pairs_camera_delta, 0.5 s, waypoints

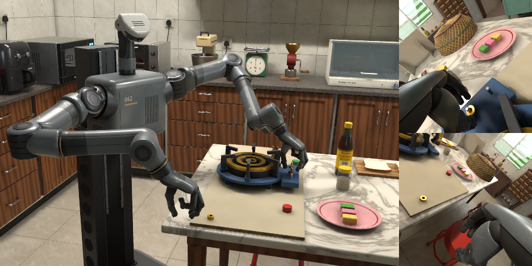R -46 221 1177, -2 96 29, 100 0 8, 30, tips 17 23 123, 26 70 125, 6 70 124, -13 40 66. L 362 130 1640, -3 96 29, -92 -14 36, 33, tips 17 -21 124, 26 -70 125, 6 -70 125, -13 -41 61. Base. Camera 681, 2 -96 -29

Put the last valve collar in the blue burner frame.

R: position x=-1 y=+0 z=+0 grip=+1 thumb thumb_x=+0 thumb_y=+0 thumb_z=+0 middle middle_x=+0 middle_y=+0 middle_z=+0 ring ring_x=+0 ring_y=+0 ring_z=+0 | L: position x=-44 y=-58 z=-63 grip=+16 thumb thumb_x=+0 thumb_y=+7 thumb_z=+0 index index_x=+1 index_y=-9 index_z=+0 middle middle_x=+0 middle_y=-9 middle_z=+0 ring ring_x=+0 ring_y=+1 ring_z=+5 | base forward=+0 left=+0 turn_left=+0.0
